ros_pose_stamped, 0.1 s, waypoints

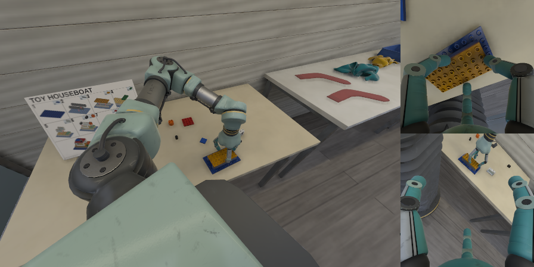R 385 -188 275, -4 82 -56, 100 3 -2, 142, tips 0 -82 147, 71 41 147, -71 41 147. L 401 236 49, 5 -2 -100, 97 -26 5, 65, tips 0 40 147, 35 -20 146, -35 -21 147. Base. Camera 77 58 578, 44 49 -75, 75 -67 0
right_pose: {position: {x: 0.3853, y: -0.1881, z: 0.2746}, orientation: {x: -0.620, y: -0.630, z: -0.317, w: 0.342}}
right_gripper: {position: 0.1421}
right_thumb: {thumb_x: 0.0000, thumb_y: -0.0818, thumb_z: 0.1467}
right_index: {index_x: 0.0707, index_y: 0.0408, index_z: 0.1467}
right_middle: {middle_x: -0.0707, middle_y: 0.0408, middle_z: 0.1467}
left_pose: {position: {x: 0.4006, y: 0.2362, z: 0.0495}, orientation: {x: 0.792, y: 0.610, z: 0.012, w: 0.022}}
left_gripper: {position: 0.0652}
left_thumb: {thumb_x: 0.0000, thumb_y: 0.0405, thumb_z: 0.1466}
left_index: {index_x: 0.0352, index_y: -0.0205, index_z: 0.1464}
left_middle: {middle_x: -0.0349, middle_y: -0.0207, middle_z: 0.1467}
base: {forward: 0.0000, left: 0.0000, turn_left: 0.000}

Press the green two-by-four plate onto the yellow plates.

right_pose: {position: {x: 0.3862, y: -0.1883, z: 0.2742}, orientation: {x: -0.620, y: -0.631, z: -0.318, w: 0.342}}
left_pose: {position: {x: 0.3969, y: 0.2569, z: 0.0684}, orientation: {x: 0.792, y: 0.610, z: 0.011, w: 0.021}}
left_gripper: {position: 0.0429}
left_thumb: {thumb_x: 0.0000, thumb_y: 0.0293, thumb_z: 0.1465}
left_index: {index_x: 0.0257, index_y: -0.0150, index_z: 0.1464}
left_middle: {middle_x: -0.0256, middle_y: -0.0151, middle_z: 0.1467}
base: {forward: -0.0001, left: 0.0001, turn_left: 0.000}
